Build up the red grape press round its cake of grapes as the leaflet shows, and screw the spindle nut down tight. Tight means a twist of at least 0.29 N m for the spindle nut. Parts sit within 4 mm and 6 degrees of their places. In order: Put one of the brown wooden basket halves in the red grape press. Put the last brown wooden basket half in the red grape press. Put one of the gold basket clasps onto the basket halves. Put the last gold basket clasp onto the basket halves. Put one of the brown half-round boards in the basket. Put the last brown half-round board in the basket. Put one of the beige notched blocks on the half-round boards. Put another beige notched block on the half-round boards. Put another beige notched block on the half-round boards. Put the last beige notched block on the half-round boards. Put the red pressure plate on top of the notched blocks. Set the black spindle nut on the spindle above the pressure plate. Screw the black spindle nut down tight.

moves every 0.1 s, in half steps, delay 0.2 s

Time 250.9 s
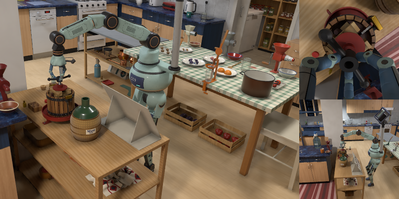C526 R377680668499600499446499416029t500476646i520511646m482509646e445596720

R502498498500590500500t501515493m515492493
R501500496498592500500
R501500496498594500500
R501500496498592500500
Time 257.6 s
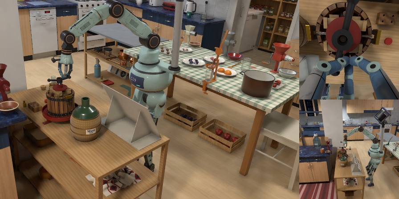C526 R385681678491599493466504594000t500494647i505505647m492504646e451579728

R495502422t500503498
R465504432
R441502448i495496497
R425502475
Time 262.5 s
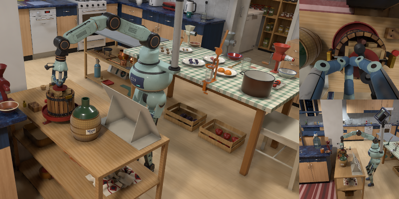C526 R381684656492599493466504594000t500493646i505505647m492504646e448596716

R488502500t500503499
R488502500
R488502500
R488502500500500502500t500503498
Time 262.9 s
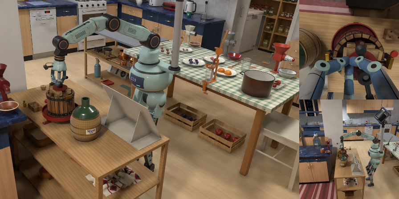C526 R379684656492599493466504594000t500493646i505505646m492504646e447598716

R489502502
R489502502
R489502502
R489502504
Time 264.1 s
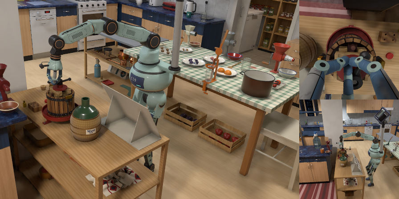C526 R372684658491599493466503594000t500492646i504504646m491502646e444604716

R487506512
R487506512m504502499
R487508512t500504498m503502499
R489508514
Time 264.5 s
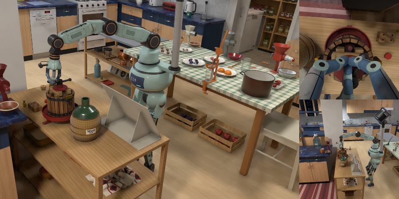C526 R370683659490599493466503594000t500491646i504503646m492501646e443605717

R489508516t500504498i499500499
R498502498t500504498
Rt500504498
Ri499500499
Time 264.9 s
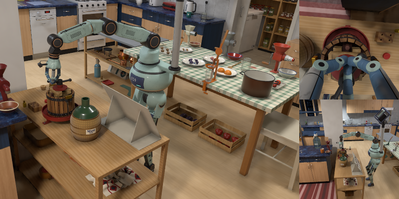C526 R369683661490599493466503594000t500490647i504501645m492502646e442605718

hold
R500504500500500500500
hold
R500496498
R505482493
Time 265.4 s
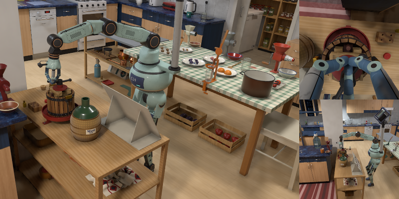C526 R370683660490599493466503594000t500491646i505504645m491503646e442605717

R512462492500496500500t500497501i503501501m499502501
R516442499500488500500t500473508i527515509m476516508
R520438512502476500500t500438505i556532506m447532505
R528456524504458499500t500435500i562536498m440535498
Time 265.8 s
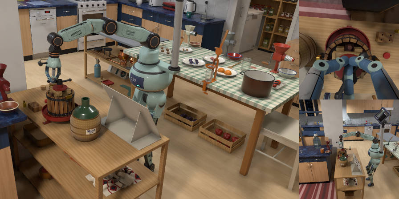C526 R371679659490599493465503594001t500491646i506504646m492504646e443603717

R535474531504446499500t500452493i543525492
R538486534504442499500m480511493
R540490536506440499500t500493497i506503497m494503497
R539492538506438499500t500500499i501500499m499500499
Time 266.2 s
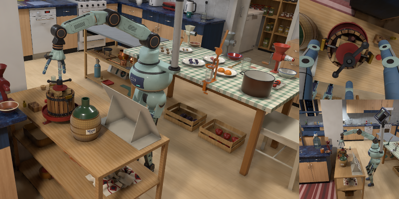C526 R377669663492599492439502579139t500422650i567539650m433539650e448589721

R537492538504438499500m500500499
R538494536504440499500
R538494536506440499500i500500499
R538492534506438499500t500501500
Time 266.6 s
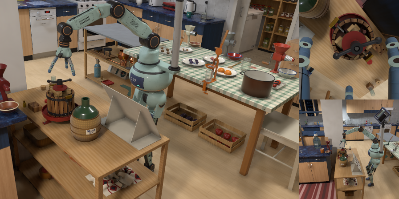C526 R385667671495600493410499543142t500417647i572542647m428541647e454578726

R540492534506438499500
R540492536506440499500i500499500m501500500
R538494536506440499500
R538494536506440499500
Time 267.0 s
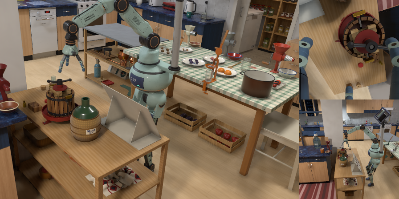C526 R394665679498600495400498497142t500418647i571542647m428542647e459569731

R538492534504440499500
R537492532504442499500
R531494529504452499500
R522496521504466499500
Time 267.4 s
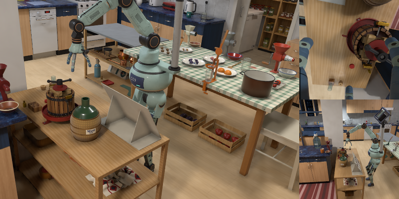C526 R402664687499600497412498453142t500418647i572541647m429541647e465562736

R512498511504480499500
R505500503
hold
R500500500
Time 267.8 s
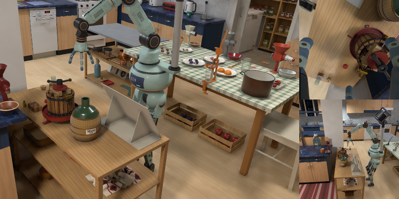C526 R407663692500600500428500430142t500418647i572541647m429541647e469559738

hold
hold
hold
hold
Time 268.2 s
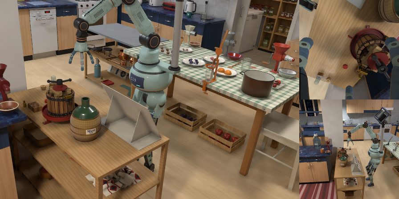C526 R408663692500600500429500430142t500418647i572541647m429541647e469559738

hold
hold
hold
hold
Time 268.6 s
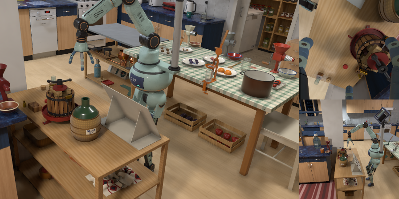C526 R408663692500600500429500430142t500418647i572541647m429541647e469559738

done
